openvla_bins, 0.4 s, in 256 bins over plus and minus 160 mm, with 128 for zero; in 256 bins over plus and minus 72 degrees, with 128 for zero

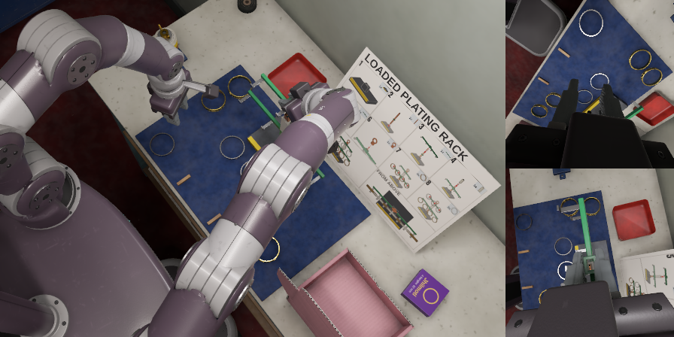R 80 -144 1235, -35 -16 92, 79 -58 20, 16. L -167 -125 1250, 0 34 94, 39 -87 31, 32. Base. Camera 1387, 1 -34 -94

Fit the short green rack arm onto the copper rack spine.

127 132 128 128 128 128 1 128 128 128 128 128 128 86 128 128 128
